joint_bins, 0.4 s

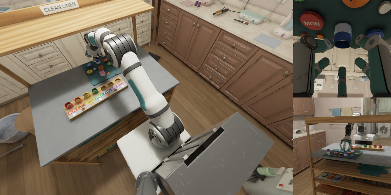R joints -3 47 67 0 30 -40, 878 50 85, 58 4 -82, 59 68 44, 56, tips 0 -36 147, 35 -11 147, 21 29 147, -21 29 147, -34 -11 146. Torso joints 585. Base. Camera 0 147 676, 43 -30 -85, -58 -82 0

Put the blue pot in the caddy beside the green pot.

128 143 101 128 161 128 91 128 128 128 128 128 128 128 128 128 128 128 128 128 128 128 128 128 128 128
